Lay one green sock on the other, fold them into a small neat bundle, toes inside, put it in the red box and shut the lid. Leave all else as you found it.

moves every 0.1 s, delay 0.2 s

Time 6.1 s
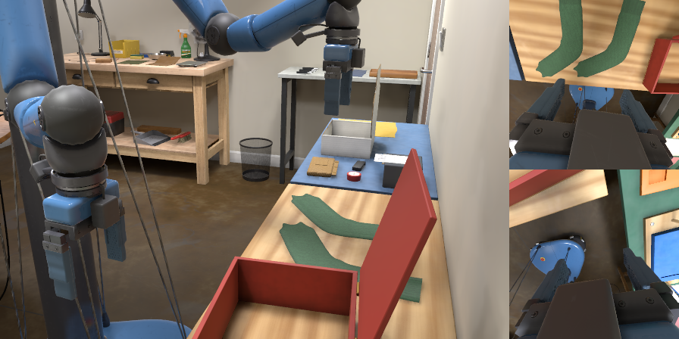C520 R440593395500600500460500408094e398547463 L542555493500600500461500408094e482520540

hold
B502502502
B506507509
B511514517
B517521525
L505502504 B522528532
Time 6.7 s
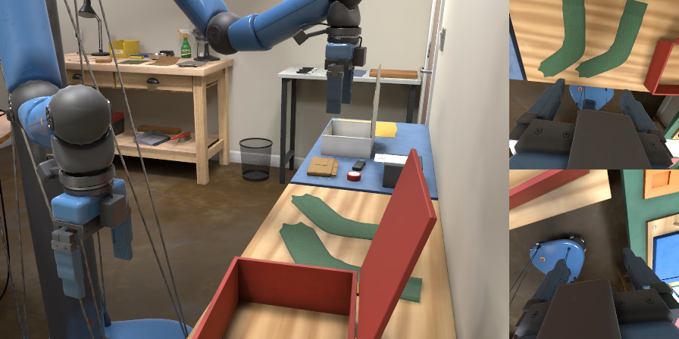C520 R449594399501600500464501407094e404547465 L547554500501600500464500407094e485520544

B525532537
B527535541
B529537544
B529538544
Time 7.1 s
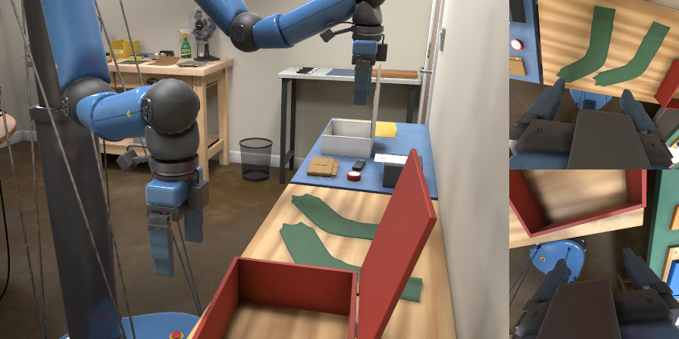C520 R478594415500600500474500404094e427547475 L566555525500600500474500404094e499520563

B528536543
B526534541
B523531537
B520526530
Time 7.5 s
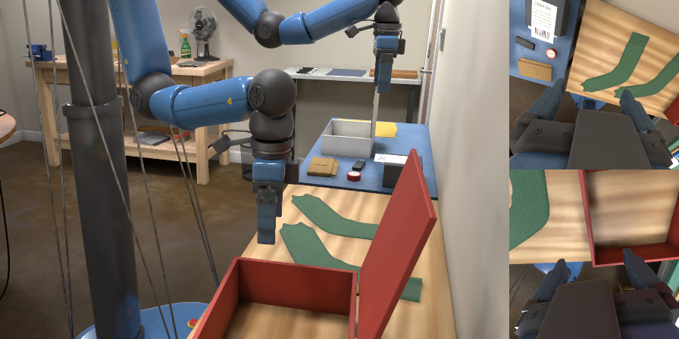C520 R512593438500600500487500401094e454547492 L584555560500600500487500401094e513520589

B516519524
B511512516
R497500497 B505506508
hold
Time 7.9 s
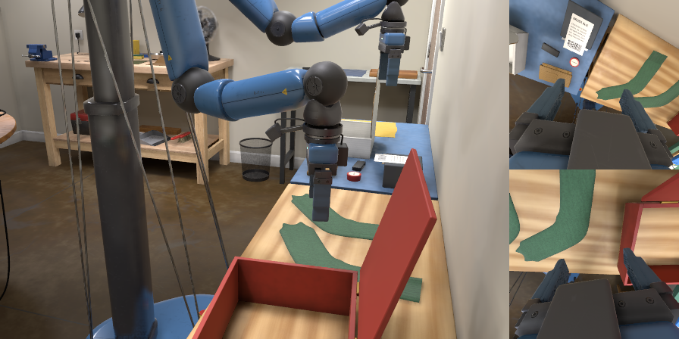C520 R530593455500600499494499400094e467547502 L592555581500600499495499400094e519520604

hold
hold
hold
hold
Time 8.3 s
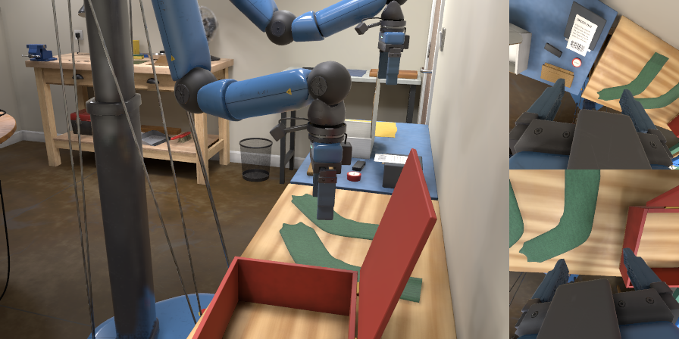C520 R530593454500600500495500400094e468547503 L591554580500600500495500400094e519520604

hold
hold
hold
hold
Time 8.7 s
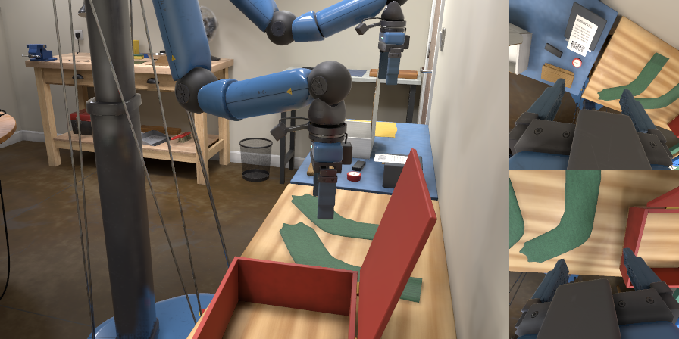C520 R531593455500600500495500400094e468547503 L592555581500600500495500400094e519520604

R508495499500502498493 L487503486498507496494
R517491500499505496486 L476507473497515493487
R520490500498505495500 L470509466497518494500
R520490500498505494479 L469509464498519496486
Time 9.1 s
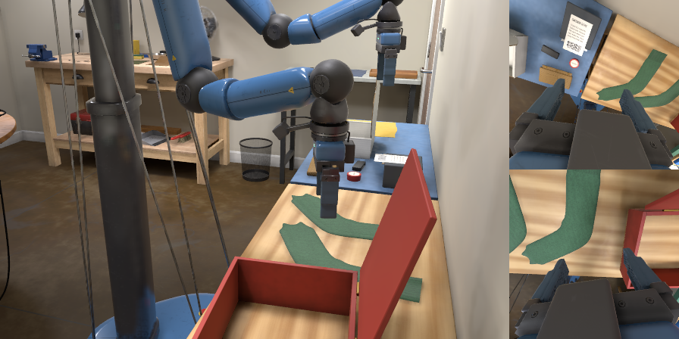C520 R534592455503600499491500400094e469546502 L587556575505600497484498401088e513525603

R520490499499505494500 L468510464499519498500
R520490499499505495487 L468510464499519500493
R520490500499505495500 L468509463499519501500
R520490500499505495493 L468509463499520501493
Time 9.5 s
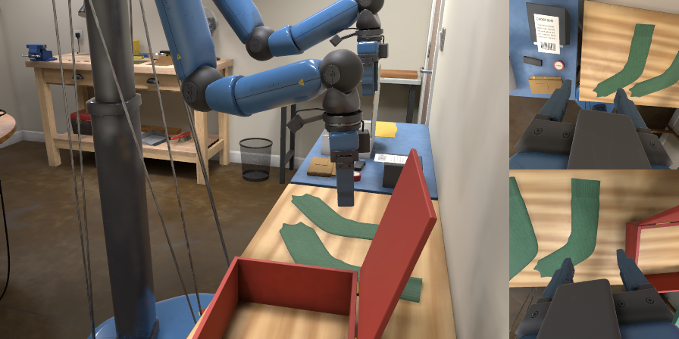C520 R543587454511599496483498401066e472545501 L572561559508599493456497410067e503532599

R520490500499506495500 L468510464499520499500
R520490500499506494493 L468510464498519498492
R519490500499505494500 L468509464497519498500
R519490499499505495492 L467509464497519498493
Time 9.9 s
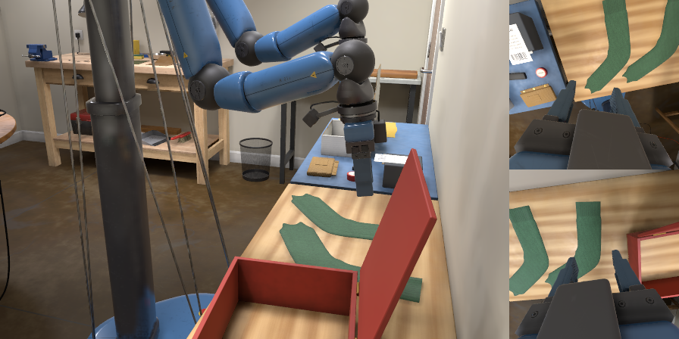C520 R552583454518598494474499403052e476544500 L558565543506599489431497428052e495535594

R520490499499505495500 L468509464498519497500
R520489500498505495493 L468509463498520497493
R519490500498505495500 L468510464497520498500
R520490499499505495493 L468510464497519498493
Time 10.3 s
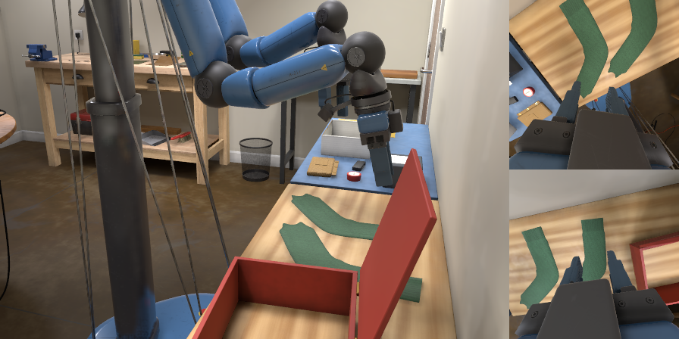C520 R561578454525596490467499406037e480543499 L544569526506599484412498452038e488536590

R520490500499505495500 L468509464498519498500
R518491500499505495500 L470508466498518498500
R511494500 L482505479498511499500
R503497500500501499500
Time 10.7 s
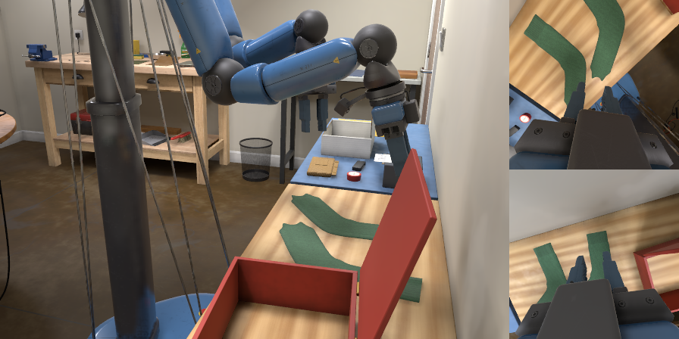C520 R570574454531594486459500409030e484541499 L530574510504598480402500480031e483536586

hold
R500500501
L500500501
hold
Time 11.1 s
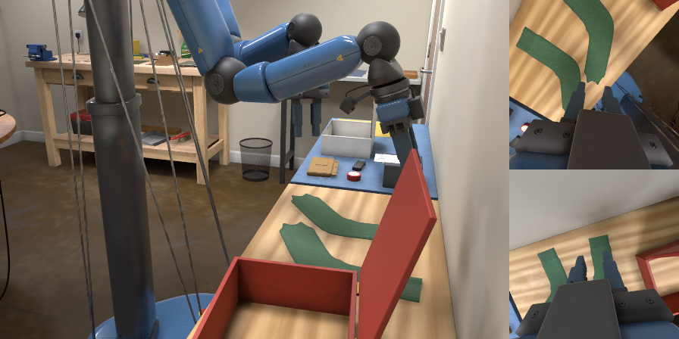C520 R571574454532594486459500409030e484541498 L528574509504598479402500483031e482536585

R499501500 L499501500
R500505500e499506500 L500505500e500506500
R500511500e500512500 L500511500e500512500
R500516500e500518500 L500516500e500518500
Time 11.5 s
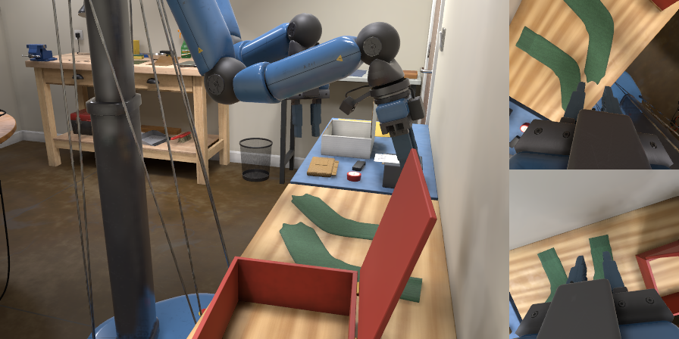C520 R570576454532594486459500409030e484542499 L528576509504598478402500482031e482537585

R500521500e499521500 L500520500e499521500
R500525500e498522501 L500525500e499522501
R500526500e498521501 L500526500e499521501
R500522500e499520501 L500523500e499520501
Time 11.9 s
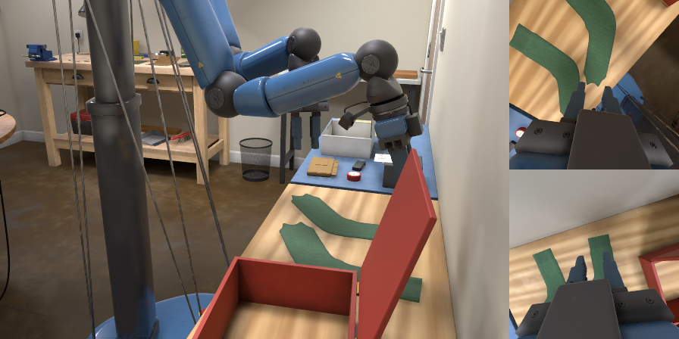C520 R571584454532594486459500409030e484551499 L528585509504598478402500482031e482546585

R500518500e500520500 L500518501e500520500
R500519500e500521500 L500519501e500521500
R500521500e499521500 L500521500e499521500
R500519500e499520500 L499520500e499520500
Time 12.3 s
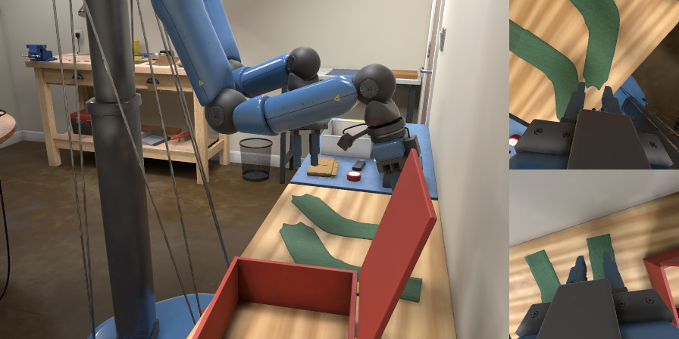C520 R571594454532594486459500409030e484560499 L528594509504598478402500482031e482555586

R500518500e499520500 L499519500e499520500
R499519500e499521500 L500519500e500520500
R499519500e499521500 L500519500e500520500
R500520500e500520500 L500520500e500520500
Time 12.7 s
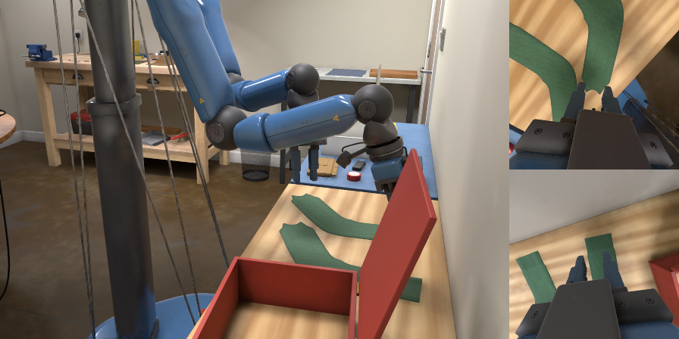C520 R570603454532594486459500409030e484569499 L528603509504598478402500482031e482564586

R500520500e500520500 L500520500e499520500
R500520501e499520500 L500520500e499520500
R500518501e500520500 L500518500e500520500
R500517500e500520500 L500517500e500520500
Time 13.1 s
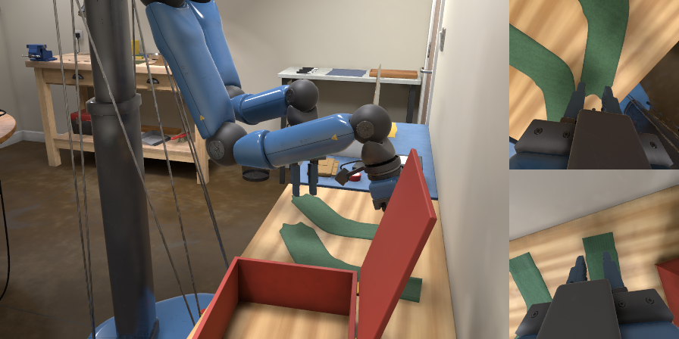C520 R570612454532594486459500409030e484578499 L528613509504598478402500482031e482573586

R500514500e501520499 L500514500e500520499
R500509500e501514500 L500509500e500514500
L500503500
hold
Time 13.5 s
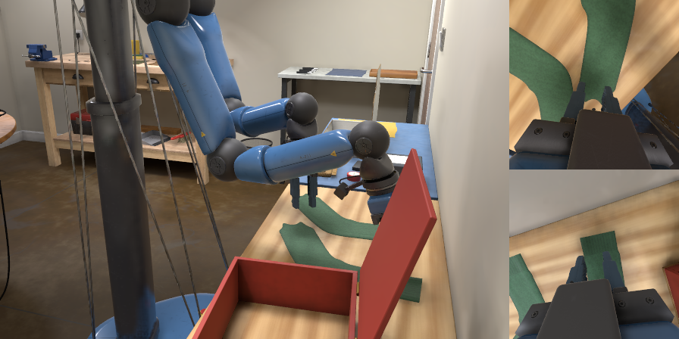C520 R571619454532594486459500409030e484586499 L528619509504598478402500482031e482581585

R499501500
hold
hold
R501510501 L500511501
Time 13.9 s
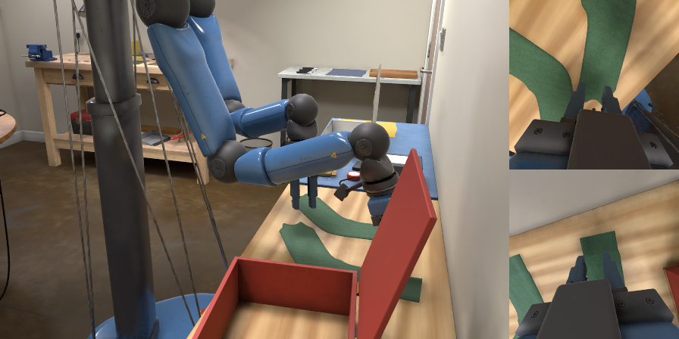C520 R570619454532594486459500409030e484586499 L528619509504598478402500482031e482581585

R501520502 L501521502
R501523503500499500500 L501524503500500499500
R502521502 L501522502
R501519501 L500520501
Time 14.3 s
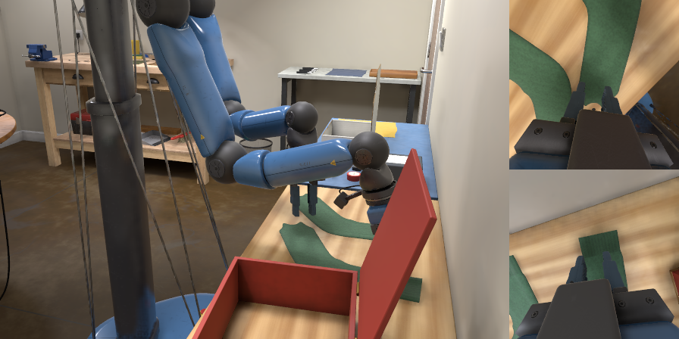C520 R571626454532594486459500409030e483586499 L529626509504598479402500482031e481582587

R500517501 L500518500
R500514500 L500514500
R500510500500500500490 L500509500500500500490
hold
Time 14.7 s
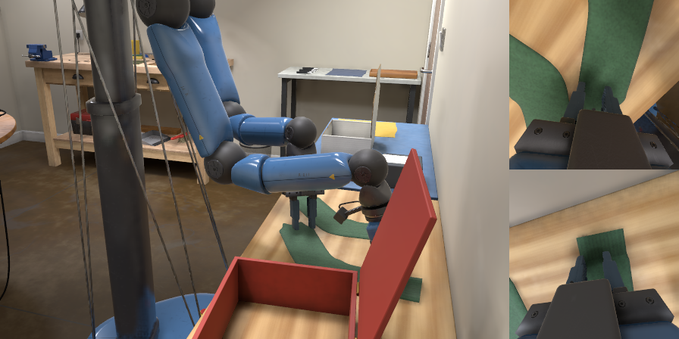C520 R571633455532594486459500409030e482587500 L529634509504598478402501482031e481583588

R499501500500500500490 L500502501500500500490
R500501500500500500490
R500502500500500500490 L500502500500500500490
R500501500500500500491 L500502500500500500490
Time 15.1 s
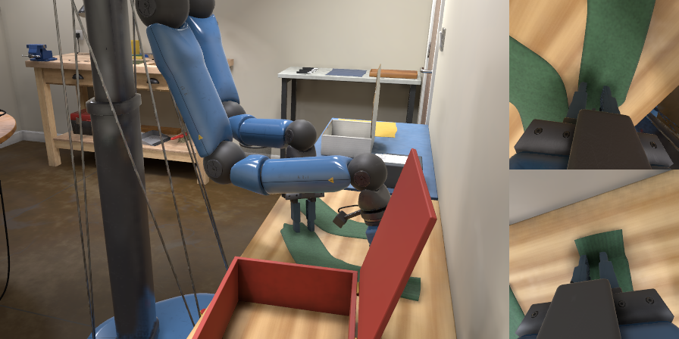C520 R571634455532594486459500409018e482587500 L529634509504597478402500482021e481583588

R500501500500500500495 L500502500500500500490
L500502500501500500490
hold
hold
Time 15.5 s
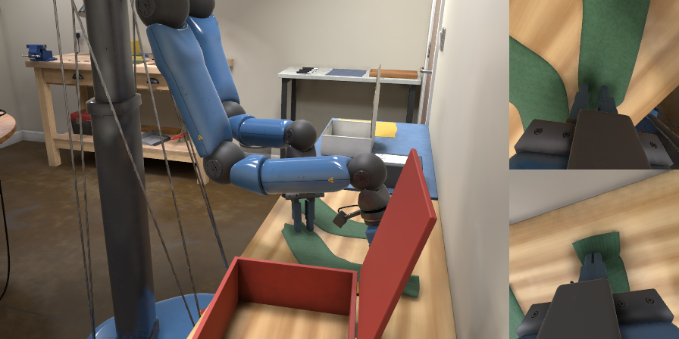C520 R571634455533593486460500409002e482587500 L529634509504598479402501482016e481582587

L500502501500500500495
L500502501500500500495
hold
hold
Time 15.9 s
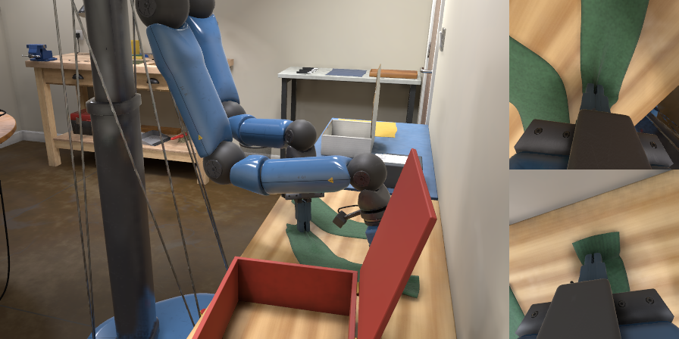C520 R571634455533593486460500409002e482587500 L529634509504598478402501482004e481583588

hold
R501486503 L501488503
R503471507 L502473507
R505461513 L503463510
R506456519 L503460515
